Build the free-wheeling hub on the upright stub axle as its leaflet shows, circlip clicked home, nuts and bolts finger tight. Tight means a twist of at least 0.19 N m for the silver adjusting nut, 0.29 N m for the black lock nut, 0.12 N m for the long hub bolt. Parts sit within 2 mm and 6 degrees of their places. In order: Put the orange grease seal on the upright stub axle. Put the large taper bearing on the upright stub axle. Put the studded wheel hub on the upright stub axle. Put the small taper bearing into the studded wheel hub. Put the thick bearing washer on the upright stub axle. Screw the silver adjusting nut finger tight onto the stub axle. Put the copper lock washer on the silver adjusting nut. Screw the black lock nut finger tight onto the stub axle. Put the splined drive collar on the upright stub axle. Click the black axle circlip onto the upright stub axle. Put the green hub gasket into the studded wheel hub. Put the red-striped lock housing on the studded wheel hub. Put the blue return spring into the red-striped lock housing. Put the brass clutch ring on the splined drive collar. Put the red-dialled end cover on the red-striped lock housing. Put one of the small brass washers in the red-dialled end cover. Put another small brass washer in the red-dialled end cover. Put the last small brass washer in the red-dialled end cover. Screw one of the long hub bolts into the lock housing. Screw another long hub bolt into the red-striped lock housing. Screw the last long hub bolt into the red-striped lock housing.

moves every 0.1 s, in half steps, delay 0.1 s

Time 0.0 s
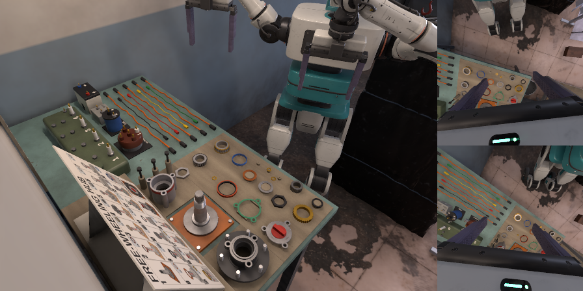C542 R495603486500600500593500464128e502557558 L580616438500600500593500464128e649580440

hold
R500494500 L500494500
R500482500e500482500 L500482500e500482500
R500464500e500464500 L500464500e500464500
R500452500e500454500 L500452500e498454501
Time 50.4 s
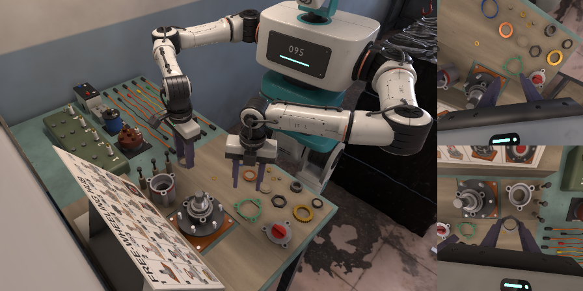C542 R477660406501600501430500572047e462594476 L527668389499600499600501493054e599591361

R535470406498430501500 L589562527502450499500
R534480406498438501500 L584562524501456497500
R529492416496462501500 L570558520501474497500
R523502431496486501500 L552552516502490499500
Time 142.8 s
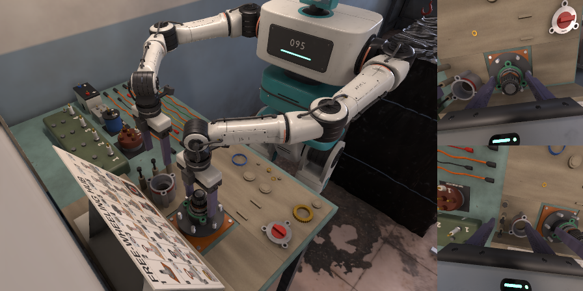C542 R453665418500600500572500430085e455597493 L488671378500600500568500427086e563598383

R504498480 L509418501
R509504463 L528434501
R512516449 L563462504e559480444
R513526445 L590488505500500500485e584492431
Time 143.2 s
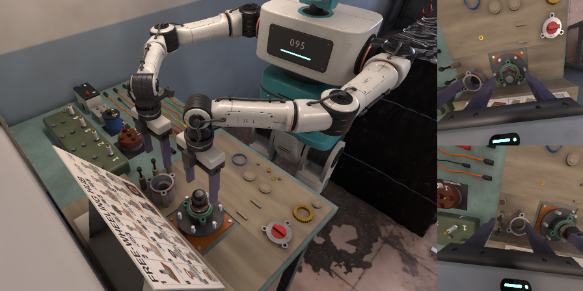C542 R454665412500600500572500430085e458598486 L492655378499600500568500427086e570591376

R510532454 L604508507
R507534470 L606518508
R503528484 L606526508
R502518493 L606530508
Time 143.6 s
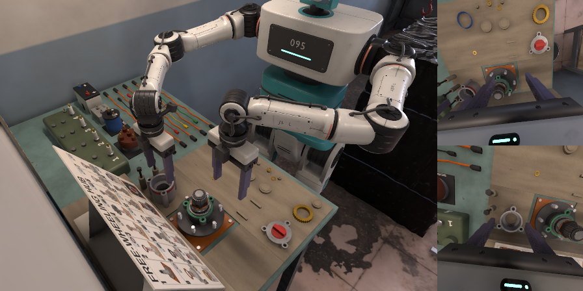C542 R456672404500600500572500430085e462601478 L515657379499600499568500427082e592593363

R501510497 L604534509
L603538509e586512479
R498500501 L602542508
L600544508
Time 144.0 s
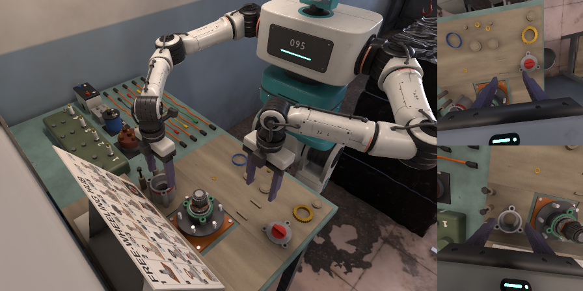C542 R456674403500600500572500430085e462602478 L537664381499600499568500427071e612597358

L597548507
L593552506501498497500
L587558506
L576560506
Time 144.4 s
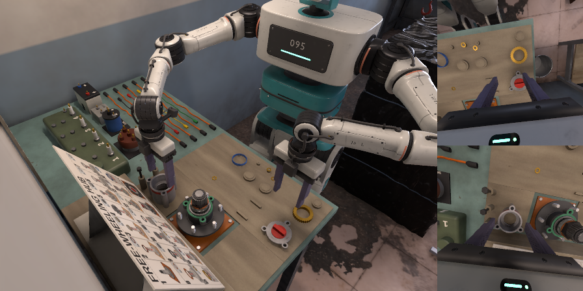C542 R456674403500600500572500430085e462602478 L558675383499600499569500428071e631601359

L559558505
L539550504
R500500500 L520538502
L506524500
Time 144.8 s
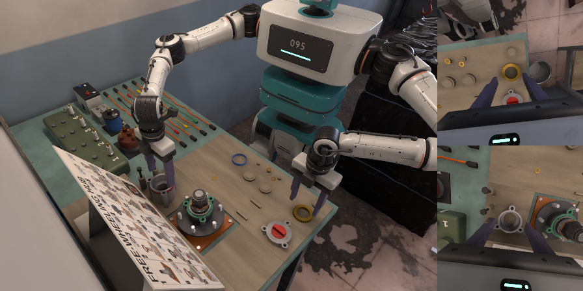C542 R456674403500600500572500430085e462602478 L569687384500600500569500428071e639605361

L502512499
hold
hold
hold
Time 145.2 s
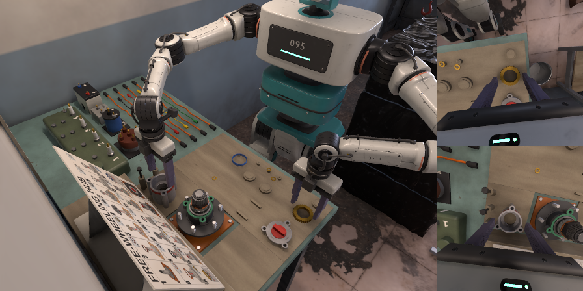C542 R456674403500600500572500430085e462602478 L570689384500600500569500428071e639605361

hold
R500502500
R500504500
R500504500
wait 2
R500516500
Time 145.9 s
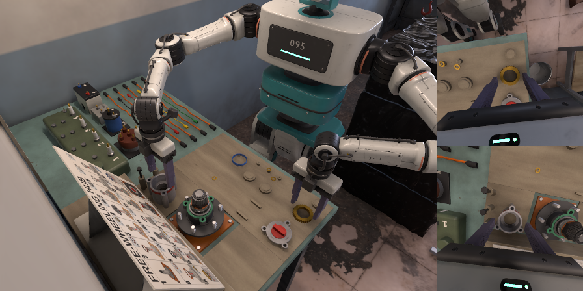C542 R456674403500600500572500430085e462602478 L570689384500600500569500428071e639605361

R501530502
R501538502
R500536500
R500528500
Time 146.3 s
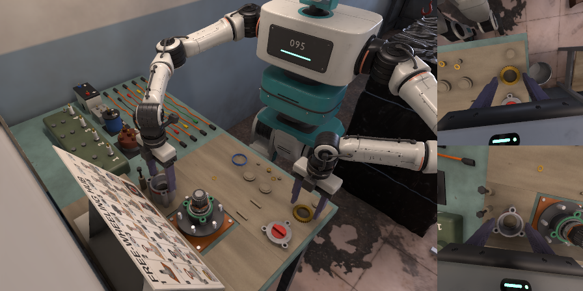C542 R456682403500600500572500430085e463606478 L570689384500600500569500428071e639605361

R500518500
R500510500
hold
hold
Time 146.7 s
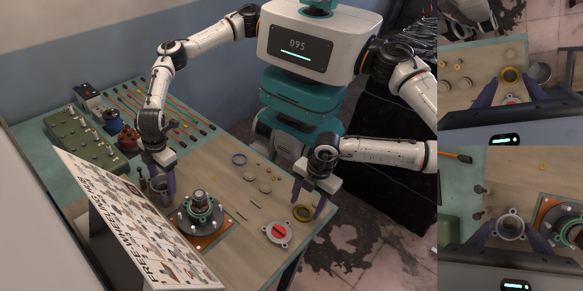C542 R456684403500600500572500430085e463607478 L570689384500600500569500428071e639605361

R502500499500500500479
hold
hold
hold
hold
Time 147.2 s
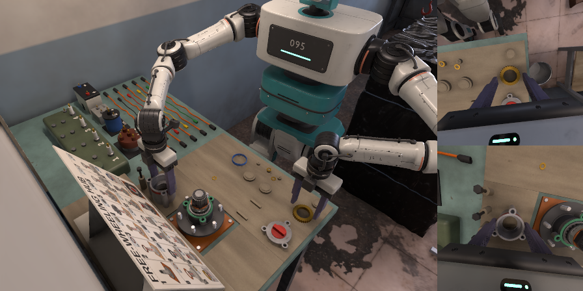C542 R456684403500600500572500430077e463607478 L570689384500600500569500428071e639605361

hold
R500488500
R500476500e496482501
R499458498
R503444497500502500500
R508424493
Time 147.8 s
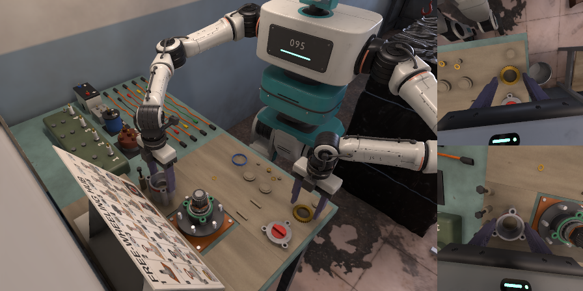C542 R456678403500600500572500430077e462603478 L570689384500600500569500428071e639605361

R514408487500502500500
R526404478
R537410473500502500500e513454470
R545416464e521454463
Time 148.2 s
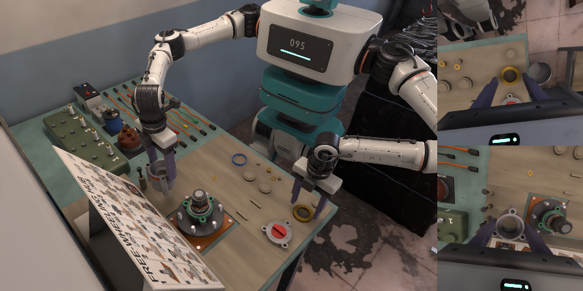C542 R461659400500600500571500429077e463594474 L570689384500600500569500428071e639605361

R549424458500502500500e528460459
R558434453500502500500e536466450
R565444448500502500500e545470445
R568456445e552474442
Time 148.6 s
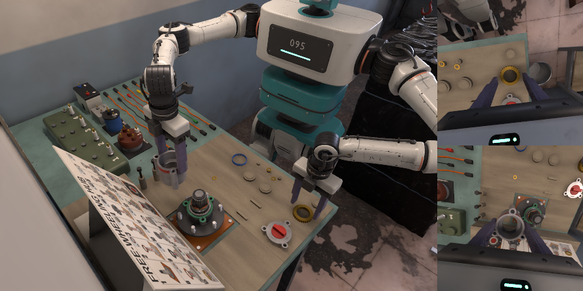C542 R472644390500600500570500428077e471586463 L570689384500600500569500428071e639605361

R568472445498502501500e555482443
R557494451498502501500e549492458
R545512464
R525520479
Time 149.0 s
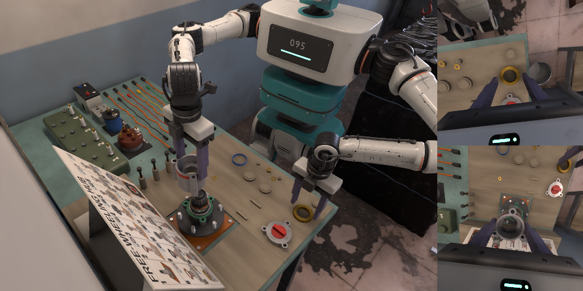C542 R485640380500600500569500427077e480584454 L570689384500600500569500428071e639605361

R512518492
R504510499
R500502500
hold
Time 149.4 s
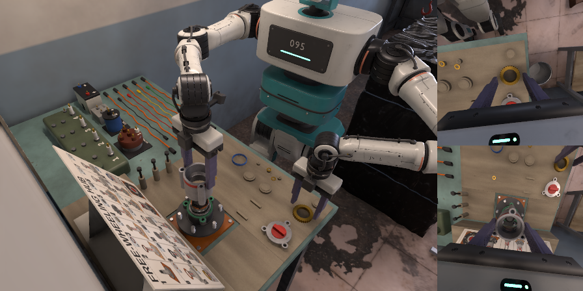C542 R488644378500600500569500427077e483586452 L570689384500600500569500428071e639605361

hold
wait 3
R500510500
R501526502500498500500
R501542502
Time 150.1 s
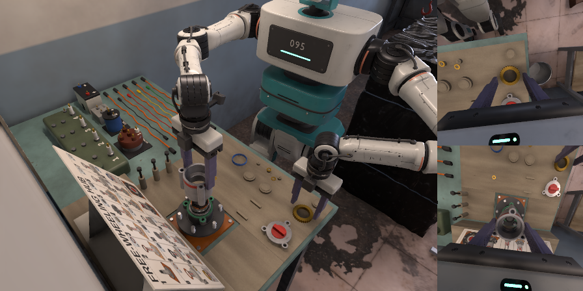C542 R488645377500600500569500427077e483586452 L570689384500600500569500428071e639605361

R501552502
R502546499
R500534500
R500522500
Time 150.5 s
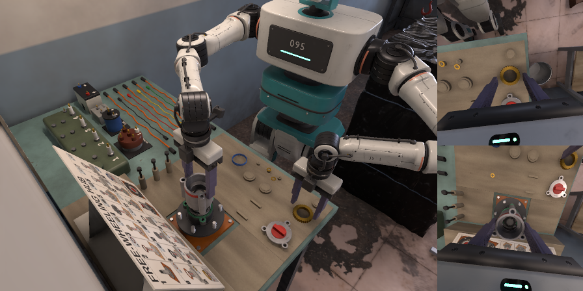C542 R488656378500600500569500428077e482593452 L570689384500600500569500428071e639605361

R501518502
R500518500
R500520500
R502518499
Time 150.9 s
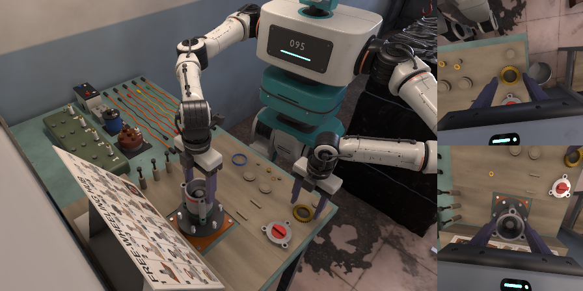C542 R488661378500600500569500428077e482596453 L570689384500600500569500428071e639605361

R502514499
hold
hold
R500502500500500500514
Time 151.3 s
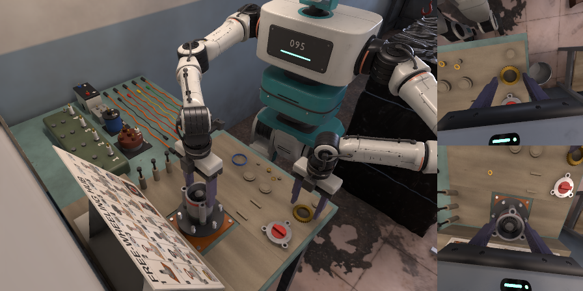C542 R489664378500600500569500428077e483597453 L570689384500600500569500428071e639605361

R500502500500500500509
hold
hold
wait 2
R501496502
